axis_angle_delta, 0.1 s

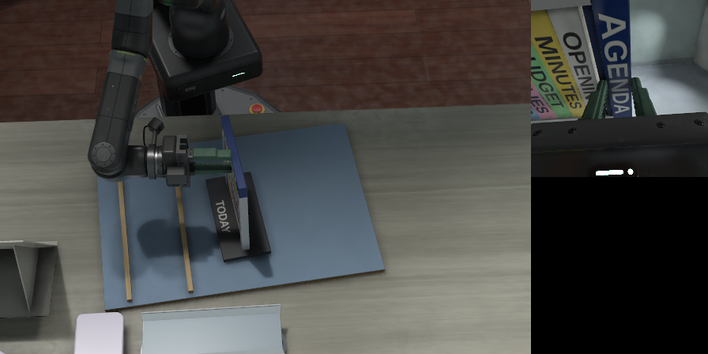R 607 -126 233, 37 93 0, 0 0 100, 30. Camera 1622 -437 1619, -55 21 -81, 37 93 -1

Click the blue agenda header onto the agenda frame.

position: -0.2 -0.8 0.0; rotation: 0.69 0.71 0.12 0.2; gripper: 4.5
